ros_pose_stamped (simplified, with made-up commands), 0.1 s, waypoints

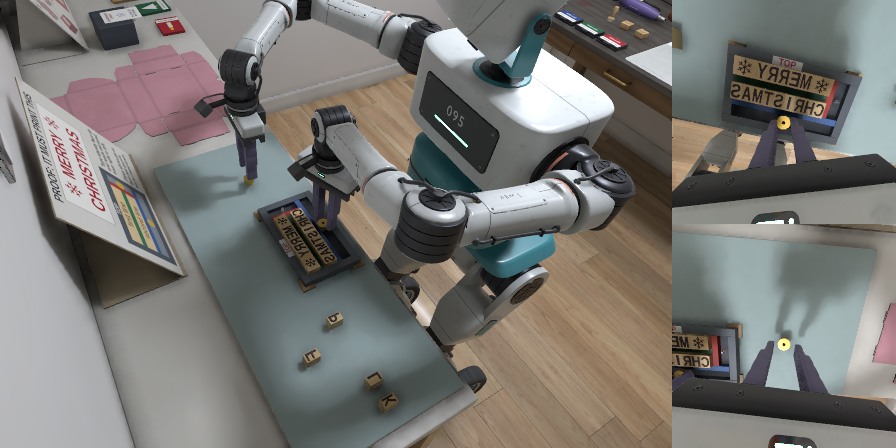R 445 -296 864, 0 0 -100, -2 -100 0, 38. L 347 -91 846, 0 0 -100, 42 -91 0, 24. Base. Camera 693 503 1626, -35 -56 -75, -88 47 7
right_pose: {position: {x: 0.4455, y: -0.2963, z: 0.8640}, orientation: {x: 1.000, y: -0.011, z: 0.001, w: 0.000}}
right_gripper: {position: 0.0376}
left_pose: {position: {x: 0.3471, y: -0.0911, z: 0.8462}, orientation: {x: 0.977, y: 0.213, z: 0.000, w: 0.000}}
left_gripper: {position: 0.0236}
base: {forward: 0.0000, left: 0.0000, turn_left: 0.000}

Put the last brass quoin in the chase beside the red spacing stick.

right_pose: {position: {x: 0.4456, y: -0.2954, z: 0.8637}, orientation: {x: 1.000, y: -0.011, z: 0.001, w: 0.000}}
left_pose: {position: {x: 0.3480, y: -0.0894, z: 0.8462}, orientation: {x: 1.000, y: -0.007, z: -0.001, w: 0.000}}
left_gripper: {position: 0.0195}
base: {forward: 0.0000, left: -0.0001, turn_left: 0.000}
